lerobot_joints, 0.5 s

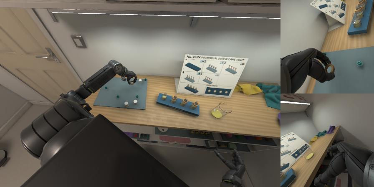R joints -35 29 -2 121 -42 -21 146, 411 -271 919, 77 54 -34, 57 -82 -1, 81, tips 13 -10 103, 18 89 104, 4 90 105, -11 90 102, -24 88 86. L joints 4 53 1 101 61 -65 -10, 491 395 955, 0 0 -100, -95 31 0, 26, tips 13 -19 104, 20 -56 105, 6 -58 105, -8 -35 47, -18 -35 43. Torso joints 810. Base. Head 36 52. Camera 112 45 1473, 50 36 -79, 59 -81 0
{"right_j1.pos": -35.2, "right_j2.pos": 28.5, "right_j3.pos": -1.6, "right_j4.pos": 121.3, "right_j5.pos": -42.2, "right_j6.pos": -21.0, "right_j7.pos": 146.4, "right_grip.pos": 100, "right_thumb_x.pos": 12.6, "right_thumb_y.pos": -10.2, "right_thumb_z.pos": 102.9, "right_index_x.pos": 17.8, "right_index_y.pos": 89.0, "right_index_z.pos": 104.3, "right_middle_x.pos": 3.7, "right_middle_y.pos": 89.6, "right_middle_z.pos": 105.3, "right_ring_x.pos": -11.1, "right_ring_y.pos": 89.8, "right_ring_z.pos": 102.1, "right_little_x.pos": -23.6, "right_little_y.pos": 87.7, "right_little_z.pos": 85.8, "left_j1.pos": 4.4, "left_j2.pos": 53.5, "left_j3.pos": 0.7, "left_j4.pos": 101.3, "left_j5.pos": 60.8, "left_j6.pos": -65.2, "left_j7.pos": -10.2, "left_grip.pos": 32, "left_thumb_x.pos": 12.5, "left_thumb_y.pos": -18.6, "left_thumb_z.pos": 104.3, "left_index_x.pos": 19.8, "left_index_y.pos": -55.7, "left_index_z.pos": 105.4, "left_middle_x.pos": 5.5, "left_middle_y.pos": -58.3, "left_middle_z.pos": 104.7, "left_ring_x.pos": -8.5, "left_ring_y.pos": -35.0, "left_ring_z.pos": 47.0, "left_little_x.pos": -18.2, "left_little_y.pos": -35.3, "left_little_z.pos": 42.7, "t1.pos": 809.7, "forward.pos": 0.0, "left.pos": 0.0, "turn_left.pos": 0.0, "pan.pos": 35.9, "tilt.pos": 52.2}

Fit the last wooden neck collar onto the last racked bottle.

{"right_j1.pos": -35.1, "right_j2.pos": 28.4, "right_j3.pos": -1.6, "right_j4.pos": 121.1, "right_j5.pos": -42.4, "right_j6.pos": -20.7, "right_j7.pos": 146.5, "right_grip.pos": 100, "right_thumb_x.pos": 12.6, "right_thumb_y.pos": -10.2, "right_thumb_z.pos": 102.9, "right_index_x.pos": 17.7, "right_index_y.pos": 89.0, "right_index_z.pos": 104.3, "right_middle_x.pos": 3.7, "right_middle_y.pos": 89.8, "right_middle_z.pos": 105.3, "right_ring_x.pos": -11.0, "right_ring_y.pos": 89.7, "right_ring_z.pos": 102.2, "right_little_x.pos": -23.6, "right_little_y.pos": 87.8, "right_little_z.pos": 85.9, "left_j1.pos": 23.6, "left_j2.pos": 46.2, "left_j3.pos": -21.4, "left_j4.pos": 106.4, "left_j5.pos": 55.5, "left_j6.pos": -70.7, "left_j7.pos": -3.5, "left_grip.pos": 14, "left_thumb_x.pos": 14.1, "left_thumb_y.pos": -30.7, "left_thumb_z.pos": 102.0, "left_index_x.pos": 19.2, "left_index_y.pos": -49.1, "left_index_z.pos": 103.3, "left_middle_x.pos": 5.4, "left_middle_y.pos": -54.5, "left_middle_z.pos": 103.8, "left_ring_x.pos": -8.8, "left_ring_y.pos": -35.3, "left_ring_z.pos": 46.7, "left_little_x.pos": -17.9, "left_little_y.pos": -35.5, "left_little_z.pos": 42.5, "t1.pos": 810.6, "forward.pos": -0.1, "left.pos": 0.0, "turn_left.pos": 0.0, "pan.pos": 35.8, "tilt.pos": 52.1}
